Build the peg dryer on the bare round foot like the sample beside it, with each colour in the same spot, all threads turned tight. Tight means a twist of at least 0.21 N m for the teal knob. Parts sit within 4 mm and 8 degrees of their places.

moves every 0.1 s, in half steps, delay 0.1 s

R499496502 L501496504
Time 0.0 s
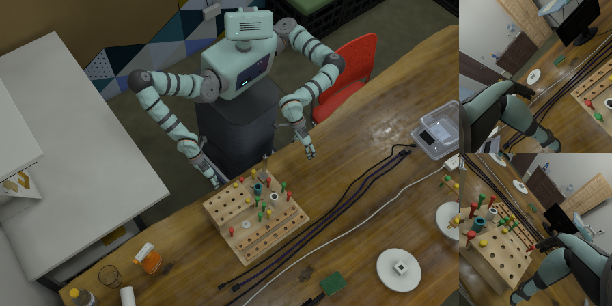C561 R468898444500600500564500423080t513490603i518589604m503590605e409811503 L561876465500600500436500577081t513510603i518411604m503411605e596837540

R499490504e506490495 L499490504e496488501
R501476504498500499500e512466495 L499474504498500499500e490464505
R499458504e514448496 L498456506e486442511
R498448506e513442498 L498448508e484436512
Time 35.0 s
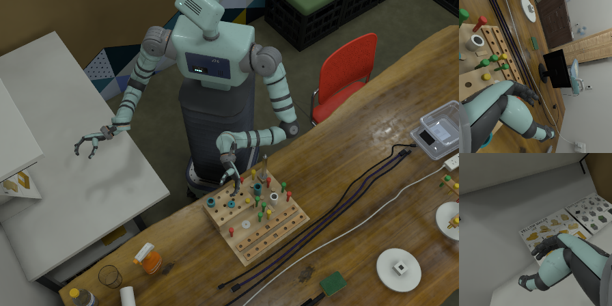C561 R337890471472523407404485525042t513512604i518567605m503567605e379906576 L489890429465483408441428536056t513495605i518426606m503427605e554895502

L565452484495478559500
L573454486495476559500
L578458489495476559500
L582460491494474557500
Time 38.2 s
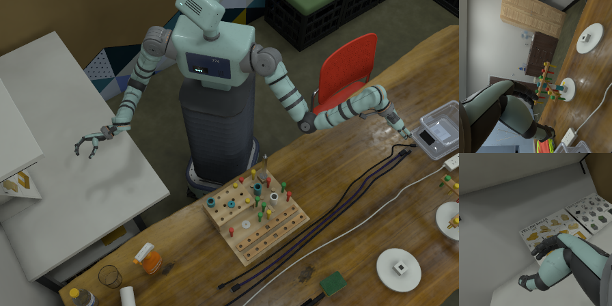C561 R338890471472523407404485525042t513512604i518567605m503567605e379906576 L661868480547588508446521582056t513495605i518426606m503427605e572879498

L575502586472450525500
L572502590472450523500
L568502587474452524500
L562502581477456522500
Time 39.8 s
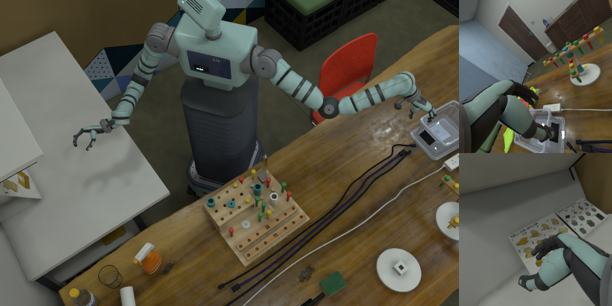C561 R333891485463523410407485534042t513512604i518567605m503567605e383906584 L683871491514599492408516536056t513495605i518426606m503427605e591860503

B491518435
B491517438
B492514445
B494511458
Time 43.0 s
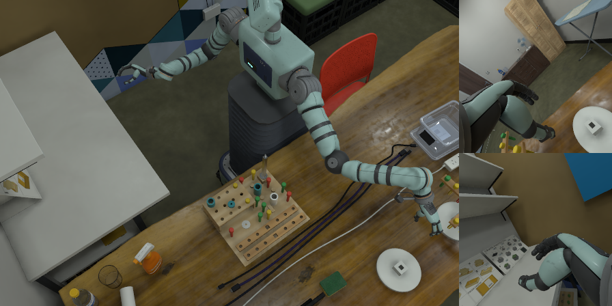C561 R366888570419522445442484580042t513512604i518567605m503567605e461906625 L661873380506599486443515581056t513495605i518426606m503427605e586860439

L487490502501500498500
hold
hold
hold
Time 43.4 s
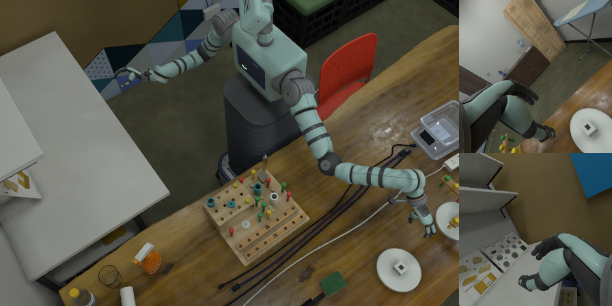C561 R363890570419522446442485580042t513512604i518567605m503567605e461906625 L658872380507599486443516581056t513495605i518426606m503427605e586860439

L498498499
hold
hold
L499494502
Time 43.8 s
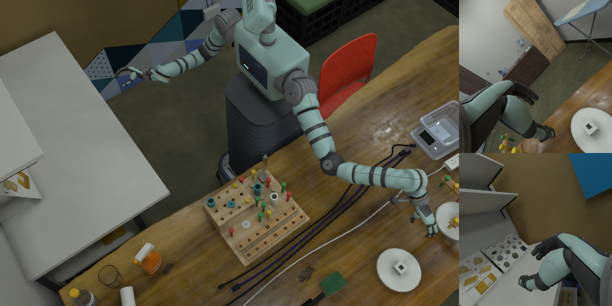C561 R363890569419523446442485580042t513512604i518567605m503567605e461906625 L658872379507599486443515581056t513495605i518426606m503427605e586860439

L506484493497500497500e509502505
L509464476491502489500e522504511
L504446457486504483500e536506519
L494440442482508482500e550506527
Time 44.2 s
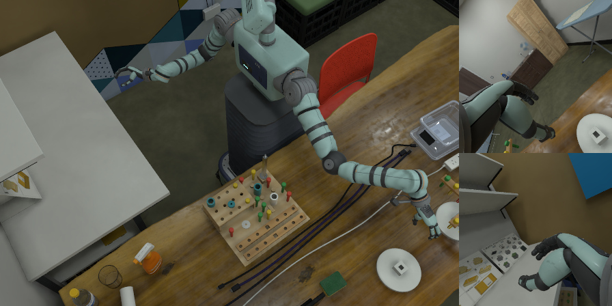C561 R363890569419522446442485580042t513512604i518567605m503567605e461906625 L659867375513598482445522581056t513495605i518426606m503427605e588860440

L480456434484512483500e559506534
L469488435489514488500e567502540
L472526446496514499500e568492545
R501498502 L486564469502508507500e564488544
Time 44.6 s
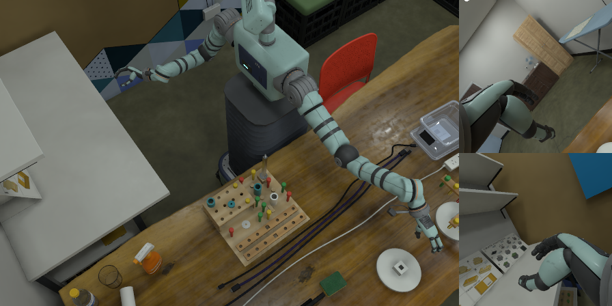C561 R363890569419523446442485580042t513512604i518567605m503567605e461906625 L654861360521594473455534582056t513495605i518426606m503427605e600860447

L507586498507498512500e559486542
L527590522511490514500e554480543
L543580538511486514500e543478538
L545558540507486510500e530484525
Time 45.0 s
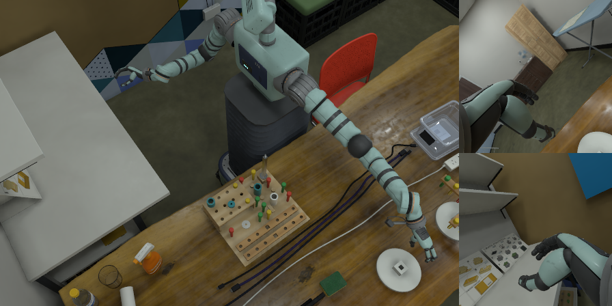C561 R363890569419523446442485580042t513512604i518567605m503567605e461906625 L656880360515597480449525583056t513495605i518426606m503427605e613857456

L532534532505488506500e518492516
L516514517e508496509
Le504494501
hold
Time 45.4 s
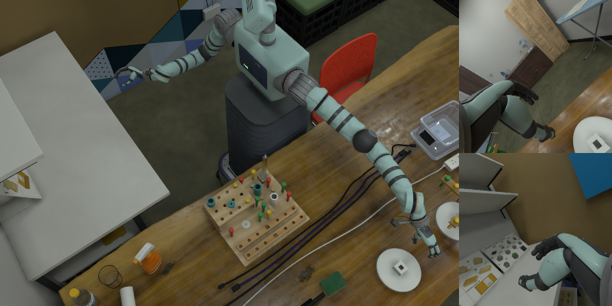C561 R363890569419523446442485580042t513512604i518567605m503567605e461906625 L662887365512598484443520580056t513495605i518426606m503427605e618854460

hold
hold
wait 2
L496494505
hold
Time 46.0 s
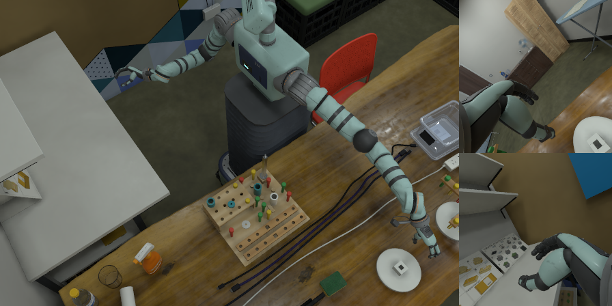C561 R363890569419523446442485580042t513512604i518567605m503567605e461906625 L662887365512598484443520580056t513495605i518426606m503427605e618854460

hold
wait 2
L499500502
R499496502e496506501 L499504502e497510497
Re494512500 L499508504e497516497
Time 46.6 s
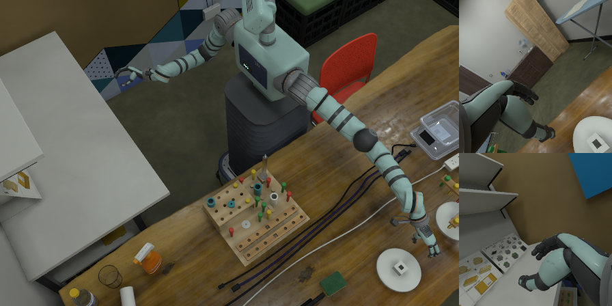C561 R363890569419523446442485580042t513512604i518567605m503567605e461906625 L662887365512598484443520580056t513495605i518426606m503427605e618854460

Re492516500 L499512504e497520497
Re489518501 L499514502e495522496
Re487522500 L499518502e495526496
Re485526500 L499522502e495528496
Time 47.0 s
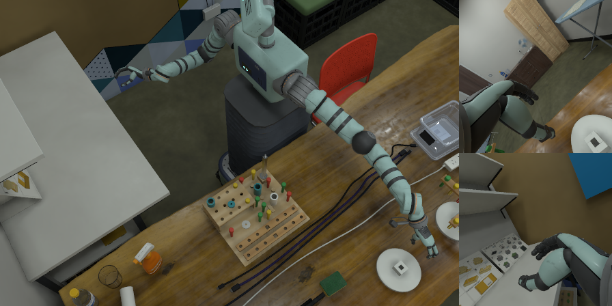C561 R363890569419523446442485580042t513512604i518567605m503567605e459909625 L662891366512598484443520580056t513495605i518426606m503427605e618859460

Re484528499 L499526502e495532496
R499494502e481530501 L499530502e495536496
Re477532500 L499532502e495538496
Re475534499 L499534502e495540496
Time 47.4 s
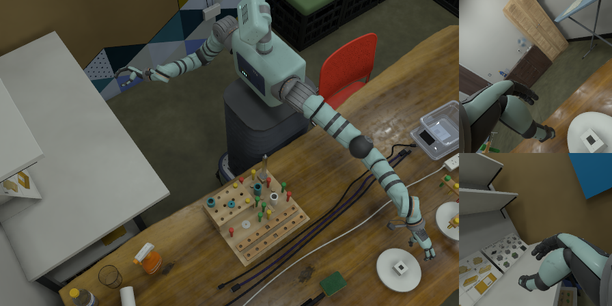C561 R363890569419523446442485580042t513512604i518567605m503567605e456915625 L662897365512598484443520580056t513495605i518426606m503427605e617866459

Re474534497 L499536504e493542496
Re474534497 L499538504e493542496
Re472532496 L499540502e493542496
Re470532495 L501540502e491542495
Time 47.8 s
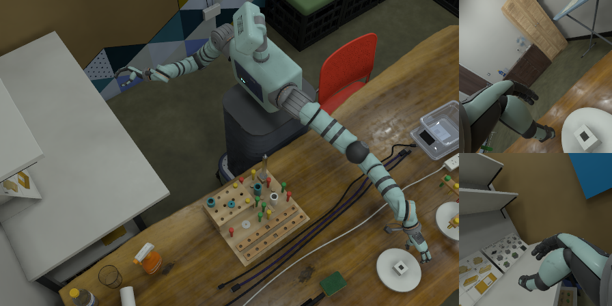C561 R363890569419523446442485580042t513512604i518567605m503567605e450922625 L662906365512598484443520580056t513495605i518426606m503427605e615875459

Re470532495 L501540502500500500500e491542495
Re468530495 L499540502e491542495
Re466530494 L499538502e493542496
Re464530494 L501536504e493542496
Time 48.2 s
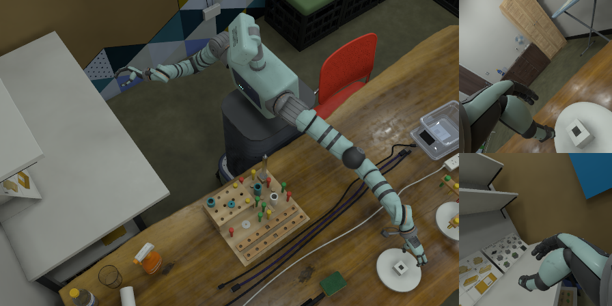C561 R363890569419523446442485580042t513512604i518567605m503567605e443929624 L662916365512598484443520580056t513495605i518426606m503427605e613884458

R501498502e462528493 L501536504e493540496
Re462526495 L499534502e491540495
Re460526493 L501530502e492538493
Re459524492 L501528502e492536493
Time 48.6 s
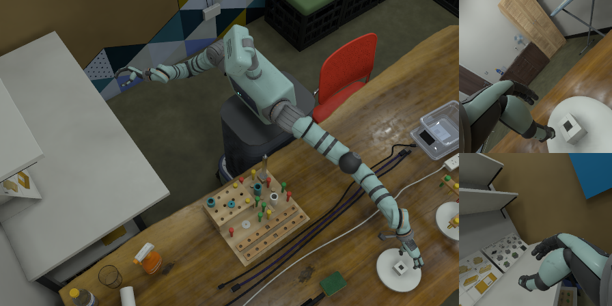C561 R363890569419523446442485580042t513512604i518567605m503567605e435935623 L662925365512598484443520580056t513495605i518426606m503427605e612893457

R499498504e458520494 L501524502e493534496
Re466516496 L501520504e493530496
R501500502e474512497 L501516504e495524496
Re482508497 L501514502e497516497
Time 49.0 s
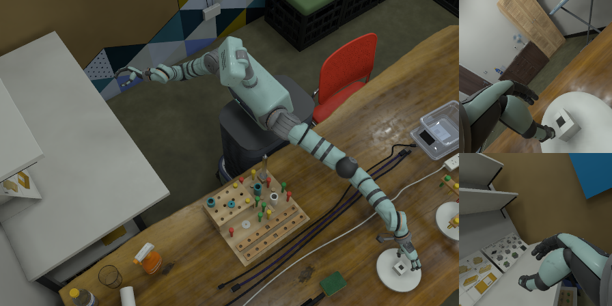C561 R363890569419523446442485580042t513512604i518567605m503567605e426939621 L662931365512598484443520580056t513495605i518426606m503427605e610901456

L501510502e497512497
R499500504 L501504502
hold
L499498502499500502500
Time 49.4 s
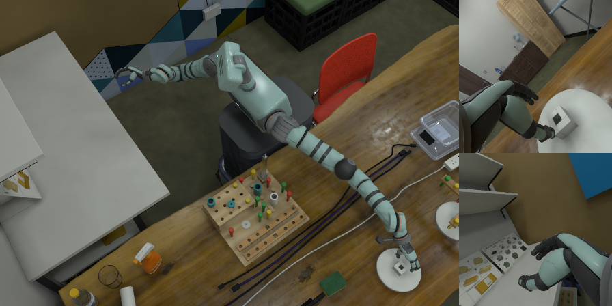C561 R363890569419523446442485580042t513512604i518567605m503567605e423941621 L662934366512598484443520580056t513495605i518426606m503427605e610904456

hold
hold
L498516499
L495534496
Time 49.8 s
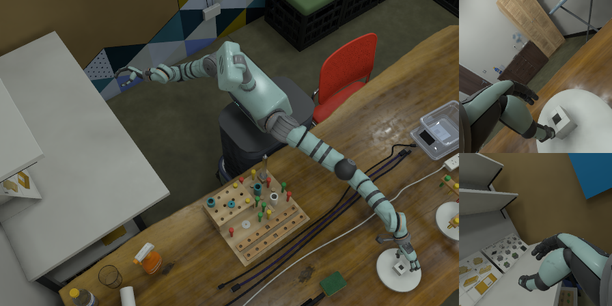C561 R363890569419522446442485580042t513512604i518567605m503567605e423941621 L662934366511598484443519580056t513495605i518426606m503427605e609903456

L497546497
L497548497500502500500
L498542499
L499534502
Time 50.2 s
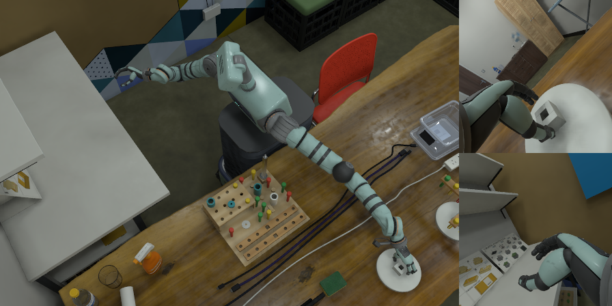C561 R363890569419522446442485580042t513512604i518567605m503567605e423941621 L661945364511598484444519580056t513495605i518426606m503427605e607908454

L499518502
hold
L501502502
hold
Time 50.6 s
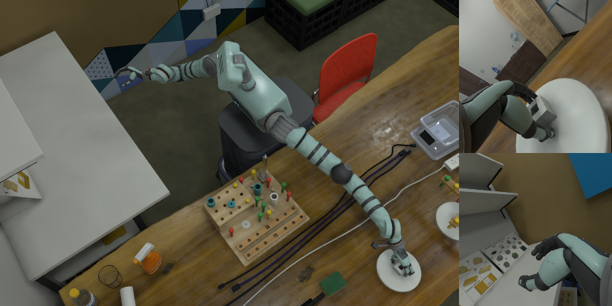C561 R363890569419522446442485580042t513512604i518567605m503567605e423941621 L661948364511598484444519580055t513494605i518426606m503427605e606909453

Lt500498500i500502500m500503500
Lt500496500i500504500m500505500
Lm500505500
Lt500496500i500504500m500505500
Lt500496500i500504500m500505500
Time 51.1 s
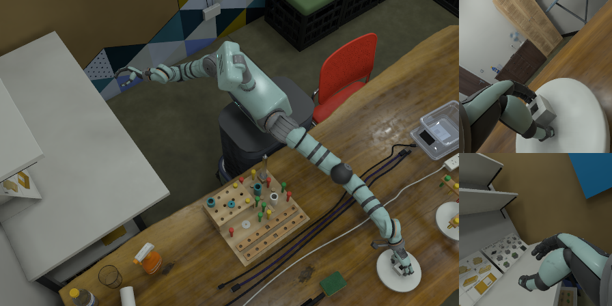C561 R363890569419523446442485580042t513512604i518567605m503567605e423941621 L661948365511598484444519580050t513493605i518431606m503431606e606909453

Li500504500m500500499
Li500499500
Lt500495500
Lt500494500i500504500m500503500
Lt501482498i499513498m500507499
Lt502472494i499520496m500511498
Lt502473494i499520496m500511498
Lt502474492i500522495m500514497
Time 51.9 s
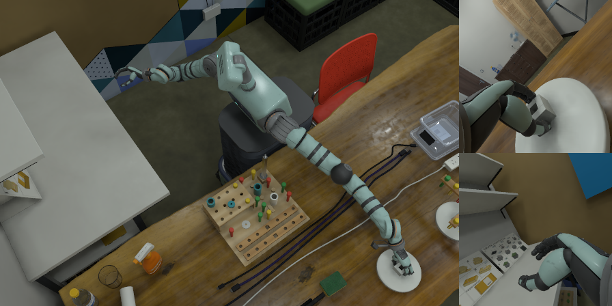C561 R363890569419523446442485580042t513512604i518567605m503567605e423941621 L661949364511598484444519580038t513484604i517434605m503433605e606909453

hold
R501498502 L499498504
L492498514
L483498528
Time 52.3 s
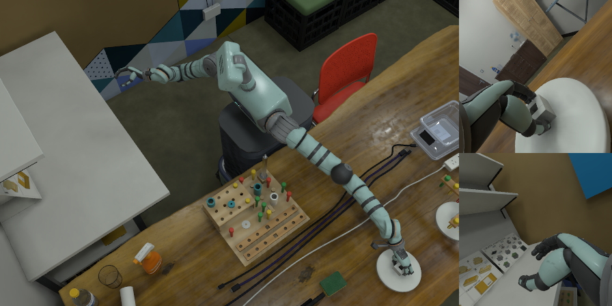C561 R363890569419523446442485580042t513512604i518567605m503567605e423941621 L660949365511598484444520580037t513482604i518433605m503432605e608911455

L476498539
L472496546500500500500
L468496551t502484494
L468494553t502485495
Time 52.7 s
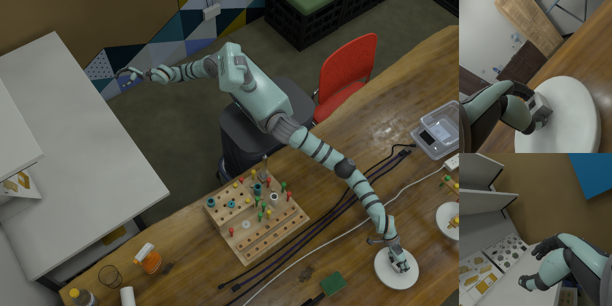C561 R363890568419522446442485580042t513512604i518567605m503567605e424941621 L657949370512598483444520580036t513474602i518425605m503425606e612915464

L470496552
L471496550
L471496548
L470496547
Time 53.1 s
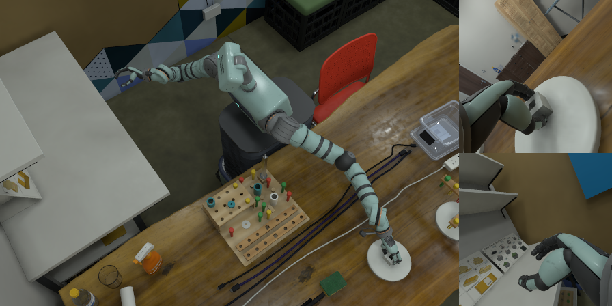C561 R363890569419523446442485580042t513512604i518567605m503567605e424941621 L651949378512598483444520580036t513474602i519425605m503424606e615919475

L469496549
L469496549
L471496548
L471496548
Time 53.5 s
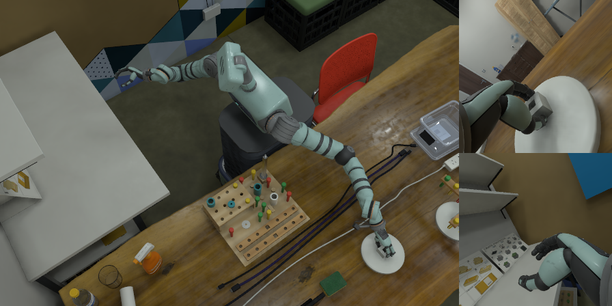C561 R363890569419523446442485580042t513512604i518567605m503567605e424941621 L645949386512598483444520580036t512474602i519425605m503424606e616922484

L473496544
L477496535
L486496525
hold
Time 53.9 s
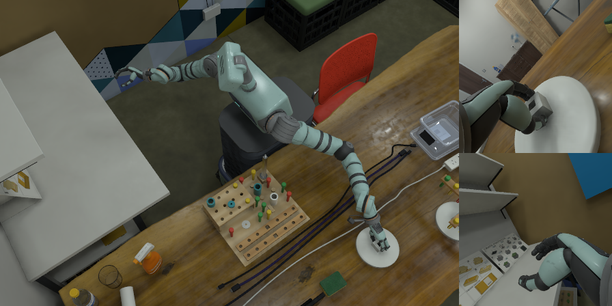C561 R363890569419523446442485580042t513512604i518567605m503567605e424941621 L642949391512598484444520580036t512474602i519425605m503424606e616924490

hold
hold
Lt502488496i498523497m500515498
Lt501495499i499507500m500505500
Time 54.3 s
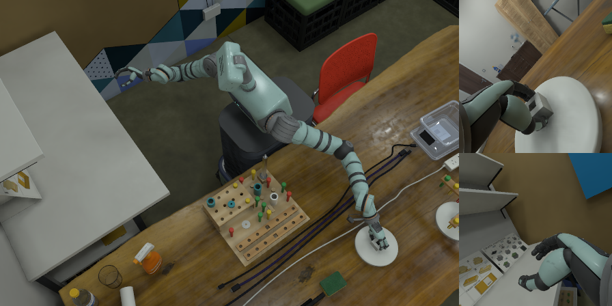C561 R363890569419523446442485580042t513512604i518567605m503567605e424941621 L641949392511598484444520580036t512476603i519427606m503426606e616924491

Lt500499500i500498500m500498500
Lt500499500i501497500m500497500
Lt500501500i501497500m500497500
Lt500502500i500498500m500498500
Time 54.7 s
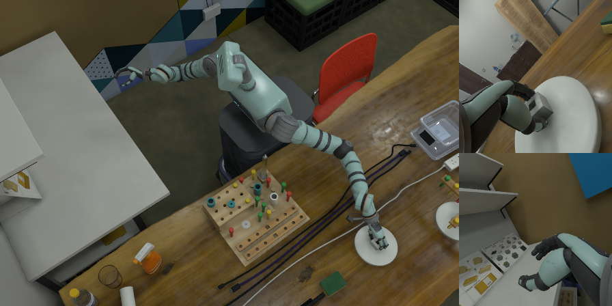C561 R363890569419523446442485580042t513512604i518567605m503567605e423941621 L641949393511598484444520580041t512476603i519423605m503423606e616924492

Lt500508500i500496500m500495500
Lt500515501i499496500
Lt501515501i499498500m500498499
Lt501513501i499501500m500502499
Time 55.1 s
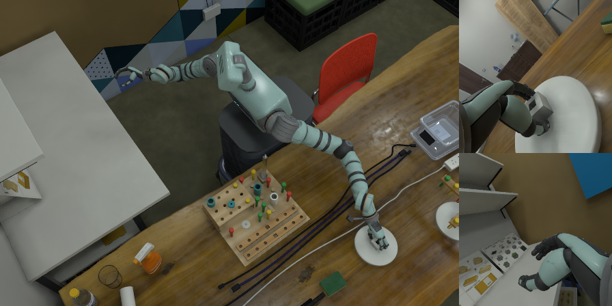C561 R363890569419523446442485580042t513512604i518567605m503567605e423941621 L641949393511598484444520580053t512484604i519419605m503418606e616925492

L500494500t501512501i499504500m500504499
L503470497t501512501i499504500m500504500
L506444493t500510500i500505500m500504500
L506436495t500501500i500504500m500505500
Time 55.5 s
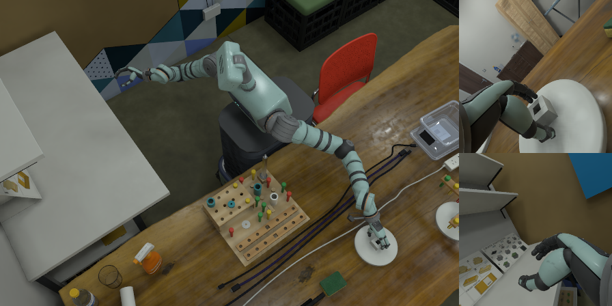C561 R363890569419523446442485580042t513512604i518567605m503567605e423941621 L641945392511598484444520580062t513497605i518422605m503422605e617923491

L505442497t500497500i500503500
L502464499i500502500
L502486501
hold
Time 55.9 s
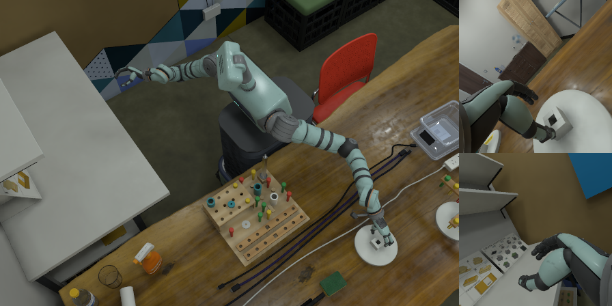C561 R363890569419523446442485580042t513512604i518567605m503567605e423941621 L642935391511598484444520580057t513496605i518426605m503426605e619917489

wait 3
L501498502
hold
hold
R501496502
R501490502 L501492502
R503482503e503480505 L503484503e502488499
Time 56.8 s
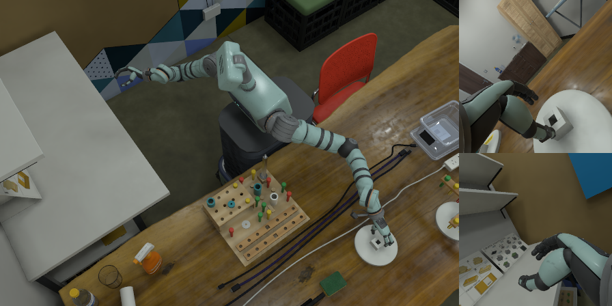C561 R363890569419523446442485580042t513512604i518567605m503567605e423941621 L642935391511598484444520580056t513495605i518426605m503426605e619917489

R503472505e510468509 L501474502e506476502
R505462506499500502500e514460508 L503466503498500501500e510466503
R503458503e513456506 L503460503e512460501
R501452502e510448503 L500452500e513454500
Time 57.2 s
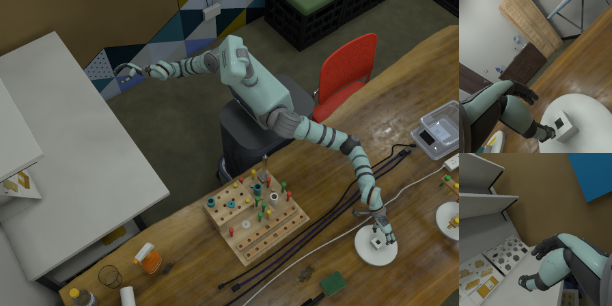C561 R363883570419522446442485580042t513512604i518567605m503567605e424934623 L642930392511598483443520580056t513495605i518426605m503426605e621912489

R499446502e505444504 L500446500e513452498
R501448502e508448502 L501450502e511456499
R501452502e510450503 L499452502e511458499
R501456502e512454503 L499454502e509460498
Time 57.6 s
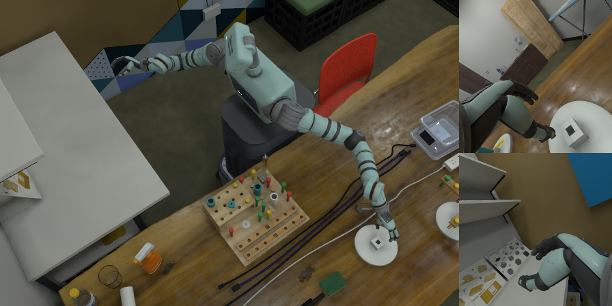C561 R363872570419522446442485580042t513512604i518567605m503567605e426922623 L642919391511598483444520580056t513495605i518426605m503426605e623902489

R501462502e514458502 L501460502e507464498
R499460502e514458502 L501460502e507464498
R499458502e512454503 L499456502e507462498
R501456502e510452503 L499454502e507462498
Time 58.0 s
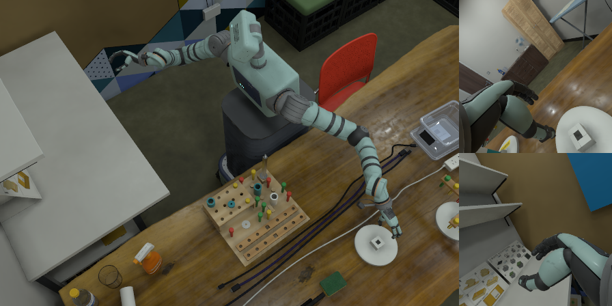C561 R363862570419522446442485580042t513512604i518567605m503567605e429909624 L642909391511598483444520580056t513495605i518426605m503426605e626891489

R501458502e510456503 L501456502e505464497
R499458502e508456502 L501456502e505464497
R499458502e508456502 L499458502e505464497
R499456502e508456502 L499456502e505462497
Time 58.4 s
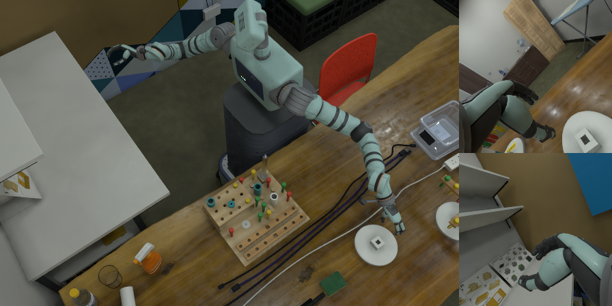C561 R363854570419522446442485580042t513512604i518567605m503567605e430902624 L642901392511598483444520580056t513495605i518426605m503426605e626885489

R501460502e510458501 L501456502e505464497
R501460502e508458502 L501456502e503464497
R499460502e506458502 L499458502e503464497
R499460502e506458502 L499458502e501466496
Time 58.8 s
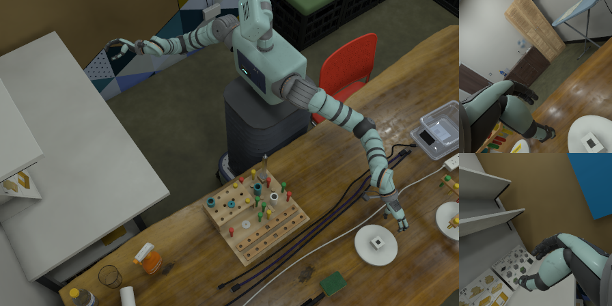C561 R363845570419522446442485580042t513512604i518567605m503567605e432892624 L642892392511598483444520580056t513495605i518426605m503426605e627877489

R499460502e506456502 L500456500e501466496
R499460502e506456502 L500456500e501464496
R499460502e504456499 L499456502e501464496
R499460502e506458500 L499458502e501466498
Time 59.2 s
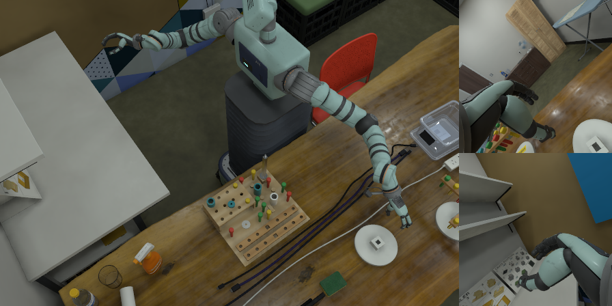C561 R363837570419522446442485580042t513512604i518567605m503567605e433883625 L642883391511598483444520580056t513495605i518426605m503426605e628869488

R498460501e506458502 L499458502e499466496
R498462501e504456501 L499458502502500499500e499466496
R500464500501500498500e504458501 L498460501e499466496
R499464502e506460502 L498462501e497470497
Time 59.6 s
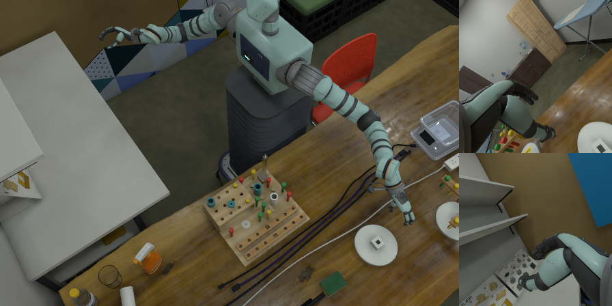C561 R363829569419522446442485580042t513512604i518567605m503567605e434873625 L642874391511598484444520580056t513495605i518426605m503426605e628862487

R498468501e510462503 L499466502e496472501
R498478501e508472502 L499474502e496478501
R499486502e504484501 L499484502e494492498
Re499496502
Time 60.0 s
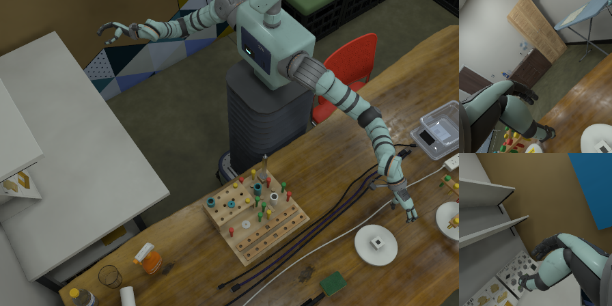C561 R363823569419522446442485580042t513512604i518567605m503567605e436865625 L642868392511598484444520580056t513495605i518426605m503426605e627856487

hold
hold
hold
R499496502
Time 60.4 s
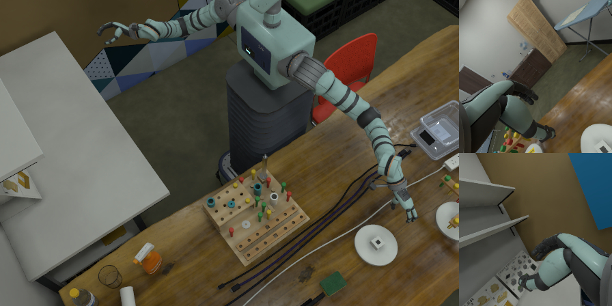C561 R363823569419523446442485580042t513512604i518567605m503567605e436865625 L642868391511598484444520580056t513495605i518426605m503426605e626856487

L495496503499504498500t500497500i500504500m500504500
L484504512500514494500t500492500i500509500m500510500
L470514523501526490500t500489500i500512500m500512500
L458522531500540485500t500490500i500507500m500505500
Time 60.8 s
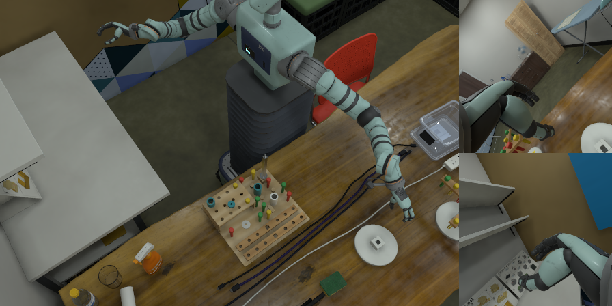C561 R363823569419523446442485580042t513512604i518567605m503567605e436865625 L640870393513598483451521584047t513491605i518432605m503432605e627857489

L449528539501548484500t499497500i500505500m500505500
L444532542501552482500t499497500i500503500
L442534541499554481500t500499500i500502500m500501500
L445532540499554481500t501491498i500506499m500503499
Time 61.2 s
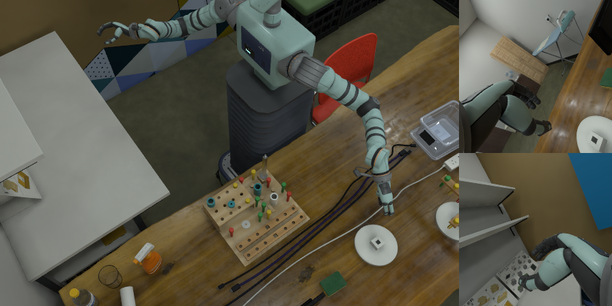C561 R363823569419523446442485580042t513512604i518567605m503567605e436865625 L629877401520595477487526596033t513485605i518439605m503438605e629859502

L445532540501554482500t500499500i500501500m500501500
L444534542501556482500t500499500i500499500
L442534541501556482500
L442534543501554482500e510478536
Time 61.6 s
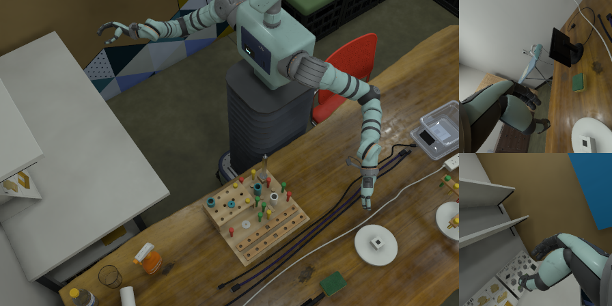C561 R363823569419523446442485580042t513512604i518567605m503567605e436865625 L617884410523592468530525592029t513482605i518440605m503439605e631857514

L440534547501554482500e501492534
L440534549501554482500e493504531
L438534549501554482500e492508529
L435534550501554482500e490508526
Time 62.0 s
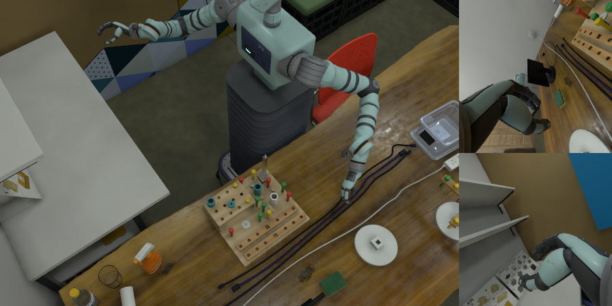C561 R363823570419523446442485580042t513512604i518567605m503567605e436865625 L602893421521588458571516569030t513482605i518439605m503439605e631856524

L434534554496554484500e490506528
L434534556490554493500e482512539
L433536558484554499500e482510541
L431536559481556501500e488502534
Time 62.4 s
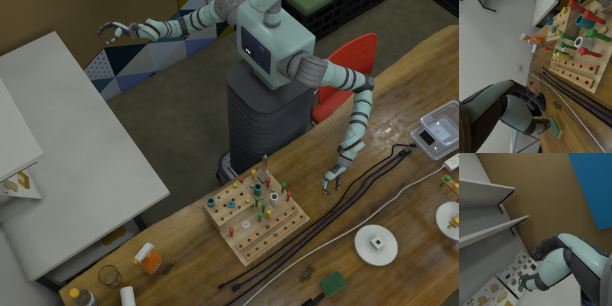C561 R363823570419523446442485580042t513512604i518567605m503567605e436865625 L589900431511584447591513540030t513482605i518439605m503439605e628858530

L432536561481556501500e485506529
L430536563481554501500
L427536564481554501500
L425536566481554501500e482516513
